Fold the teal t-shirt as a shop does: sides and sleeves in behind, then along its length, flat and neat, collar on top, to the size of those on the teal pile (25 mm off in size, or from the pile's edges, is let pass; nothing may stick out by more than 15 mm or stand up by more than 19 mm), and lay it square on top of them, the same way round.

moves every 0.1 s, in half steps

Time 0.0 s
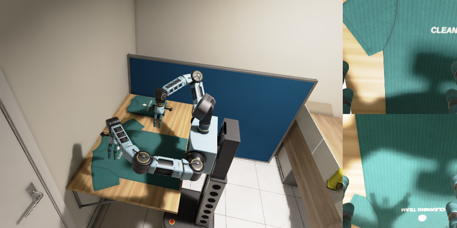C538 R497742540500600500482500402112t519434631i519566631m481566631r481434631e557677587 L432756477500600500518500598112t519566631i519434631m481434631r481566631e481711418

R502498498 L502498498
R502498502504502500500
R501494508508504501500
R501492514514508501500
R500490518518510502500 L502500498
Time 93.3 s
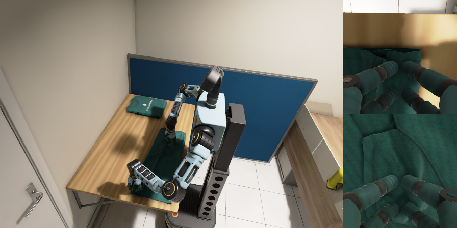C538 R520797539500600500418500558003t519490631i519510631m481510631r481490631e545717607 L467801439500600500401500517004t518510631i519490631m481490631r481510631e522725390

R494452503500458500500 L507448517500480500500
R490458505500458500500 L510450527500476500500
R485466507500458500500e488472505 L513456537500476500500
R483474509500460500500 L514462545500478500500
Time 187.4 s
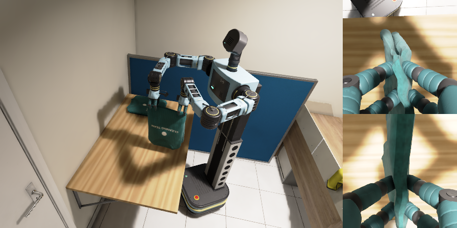C538 R486706532498600496476495403003t518492631i519511632m481510631r481491631e510654607 L533706520497600495476495403002t519508631i519489631m481497630r481516629e562656451

R485498513488516505500 L479498488488516505500
R483498515485518507500 L475498486487516507500
R483498515485520507500 L471498486485518507500
R483498517485520507500 L469498485485520509500
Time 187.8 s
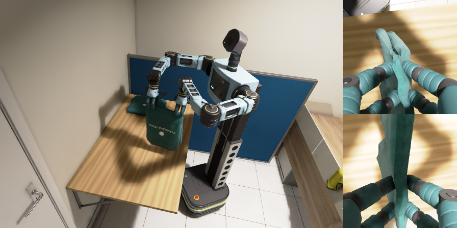C538 R483706534494599488467487406003t518492631i519511632m481510631r481491631e511655613 L529706517494599489468487406002t519508631i519489631m481497630r481516629e561654453

R480498518485522509500 L467498483485522509500
R480498518485522509500r500541466 L467498483485522511500
R480498518483524511500 L465498483485524513500
R481498516483524511500 L463498483485524513500
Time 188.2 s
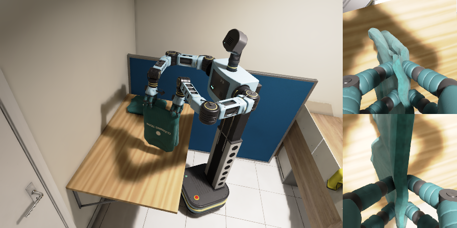C538 R479706537487597481456477413003t518492631i519511632m481510631r481491631e513656619 L522706515486597481457477413002t519508631i519490631m481497630r481516629e560652455

R481498516483524513500 L461498481485524513500
R483498517485524513500 L459498481485524513500
R483498515485524513500 L459500481485524515500
R483498515485526513500 L459500483485526515500
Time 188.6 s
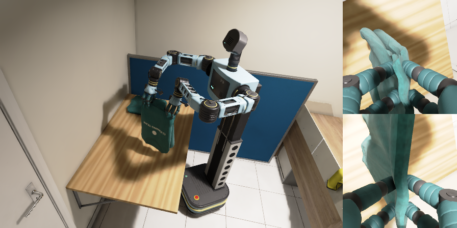C538 R475706539477594474447466423003t518492630i519511632m481510631r481491631e515657625 L515706511476594475447466422002t520508631i519490631m481498630r481516629e560650455

R483498515485526513500 L459498483485526515500
R485498515485526515500 L459498483487526515500
R485500515487524515500 L459498485489524517500
R487500513489524515500e509498517 L461500485489524517500
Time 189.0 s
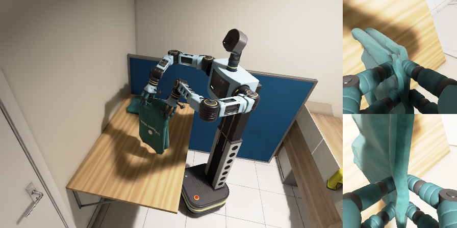C538 R471706542466589470439455435003t518492630i519511632m481511631r481491631e518659630 L507706509465589472439456434002t520508631i519490631m481498630r481516629e560649455

R487498511489522513500 L461498485489524517500
R489498509489522513500 L463498485491522515500
R491498509491520513500 L465498485491522515500
R491500507491520513500 L467500487493520513500
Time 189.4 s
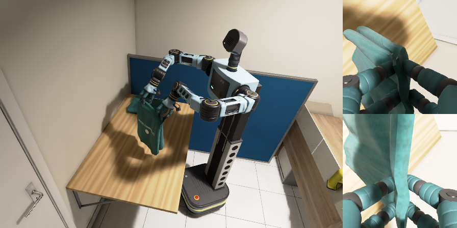C538 R468706544455584470435447446003t517492630i519511632m481511632r481492631e519658632 L499706506453584472435446446002t520508631i519490631m481498630r481516629e560648454

R491498507493518513500 L469500489493520513500
R491498507493518511500 L471498489493518513500
R494498505493516511500 L475498490495516512500
R496498504493514509500 L479498492495514510500
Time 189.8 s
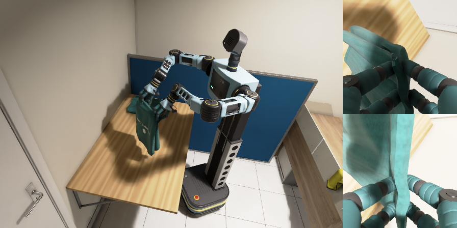C538 R466706545447580472434440455003t517492630i519511632m481511632r481492631e520660633 L493706505445579475434440455002t520508631i519490631m481498630r481516629e561648453

R498498502495512510500 L483498493497512510500
R498498502497510508500 L486498495497508508500
L492498495498506506500
hold
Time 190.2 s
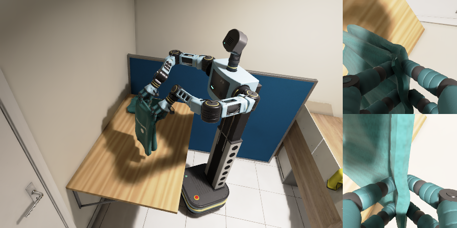C538 R465706546441577473434436460003t517492630i519511632m481511632r481492631e520660633 L490706504440576476434436460002t521508631i519490631m481498630r481516629e562648452

hold
hold
hold
hold
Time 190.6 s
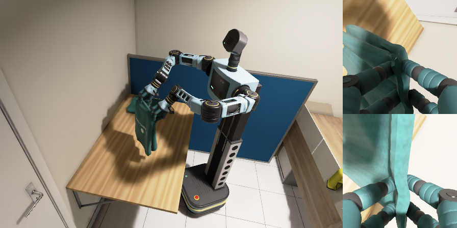C538 R465706546441577474434436460003t517492630i519511632m481511632r481492631e520660633 L490706504439576476434436461002t521508631i519490631m481498630r481516629e562648452

hold
R504498498 L506498499
hold
hold
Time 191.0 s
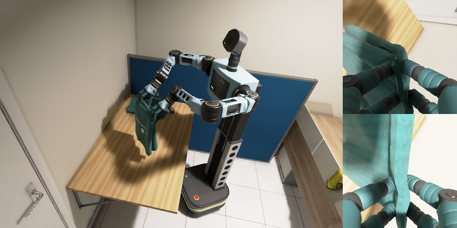C538 R465706546441577474434436460003t517492630i519511632m481511632r481492631e520660633 L490706504439576477434436461002t521508631i519490631m481498630r481516629e562648452

hold
hold
R504498498e500520496
Re504546494
R504498498e511576491
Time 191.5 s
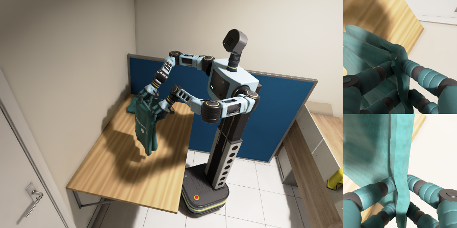C538 R465706545441577473434436460003t517492630i519511632m481511632r481492631e520663633 L490706504439576476434436461002t521508631i519490631m481498630r481516629e562648452

Re515586487
Re520596480
Re524598472
Re529604460
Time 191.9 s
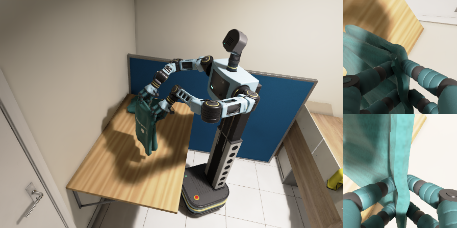C538 R465706545442577473434436460003t517492630i519511632m481511632r481492631e523678631 L490706504439576476434436461002t521508631i519490631m481498630r481516629e562648452

Re536606449
R502498500e542608435
Re547604422
Re552598408
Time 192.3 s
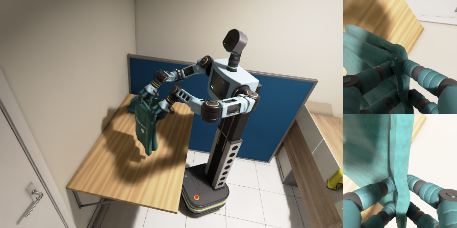C538 R465706545442577473434436460003t517492630i519511632m481511632r481492631e530696621 L490706504439576476434436461002t521508631i519490631m481498630r481516629e562648452

Re557588396
Re562576385
R504496498e565562375
R504496498500502502500e566546365
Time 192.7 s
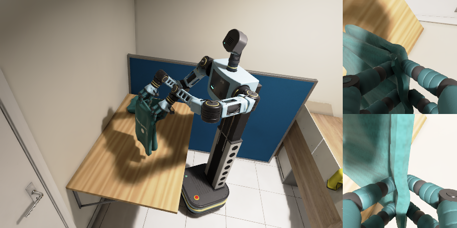C538 R465706546442577473434436460003t517492630i519511632m481511632r481492631e541710603 L490706504439576476434436461002t521508631i519490631m481498630r481516629e562648452

Re556528378
hold
hold
hold
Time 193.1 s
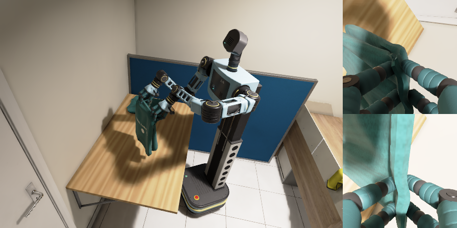C538 R465706546442577473434436461003t517492630i519511632m481511632r481492631e548714588 L490706503439576477434436461002t521508631i519490631m481498630r481516629e562648452

hold
hold
hold
hold
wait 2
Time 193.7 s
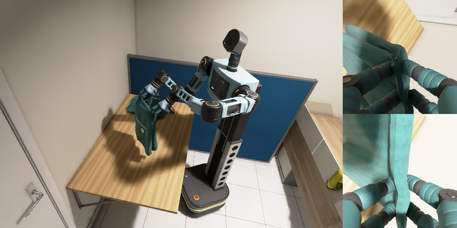C538 R465706545441577473434436461003t517492630i519511632m481511632r481492631e548714588 L490706503439576477434436461002t521508631i519490631m481498630r481516629e562648452

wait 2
B501499497
B503495488
B505489475
B507483462
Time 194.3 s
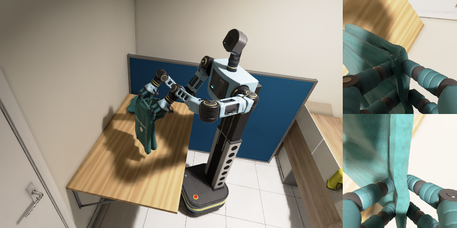C538 R464706551440576476433436463003t517492630i519511632m481511632r481492631e548714592 L488706508438576479433436463002t521508631i519490631m481498630r481516629e557648456

L497500510 B509479452
R499502512 B511474442
B512471434
B513468428
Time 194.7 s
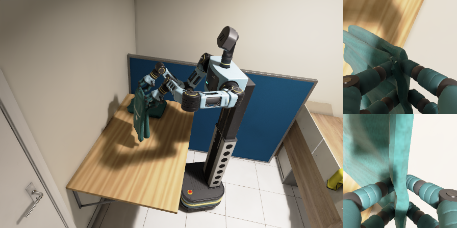C538 R458706586437577486428436475003t517492630i519511632m481511632r481492631e548714611 L474706539436576489428436475002t521508631i519490631m481498630r481516629e534648475

B514466424
B514465421
B514465421
B514466423
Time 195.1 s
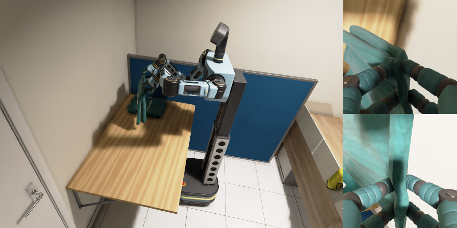C538 R461706633436576500424436492003t517492630i519511632m481511632r481492631e554714637 L466706584435576504424436492002t521508631i519490631m481498630r481516629e510648508

B513468427
B512471433
B511475442
B509479452
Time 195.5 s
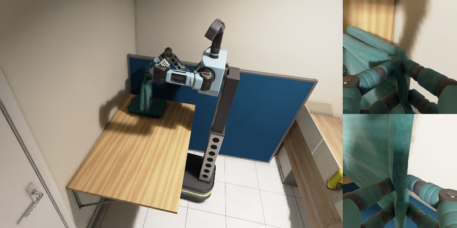C538 R472706673437576513424436507003t517492630i519511632m481511632r481492631e564714658 L467706625437576517424436507002t521507631i519489631m481498630r481516629e494648540

B507483462
B505488474
B503494486
hold
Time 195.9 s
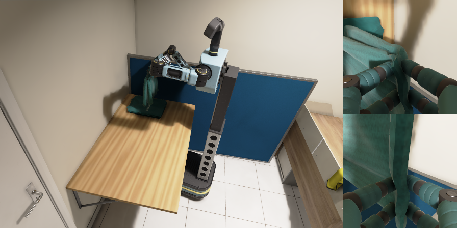C538 R479706689438576518425436514003t517492630i519511632m481511632r481492631e570714666 L470706641439576522425435514002t521507631i519489631m481498630r481515629e490648554

hold
hold
hold
hold
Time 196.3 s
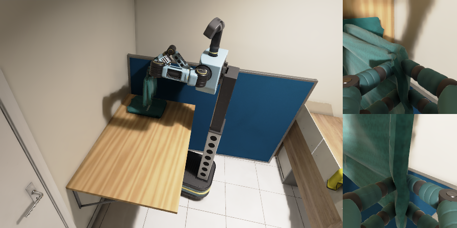C538 R478706688438576518425436513003t517492630i519511632m481511632r481492631e569714666 L470706639439576522425435513002t521507631i519489631m481498630r481515629e490648554

hold
hold
hold
hold
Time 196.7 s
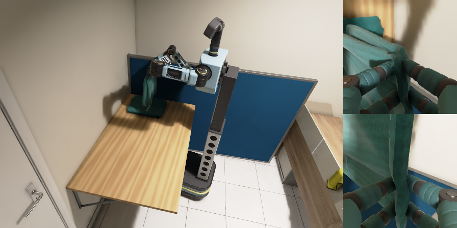C538 R479706689438576518425436514003t517492630i519511632m481511632r481492631e569714666 L470706640439576522425436513002t521507631i519489631m481498630r481515629e490648554

hold
hold
hold
hold
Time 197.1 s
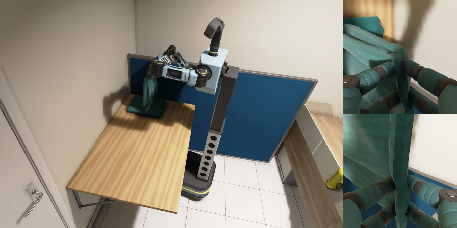C538 R479706688438576518425436513003t517492630i519511632m481511632r481492631e569714666 L470706640439576522425435513002t521507631i519489631m481498630r481515629e490648554

hold
hold
hold
hold
hold
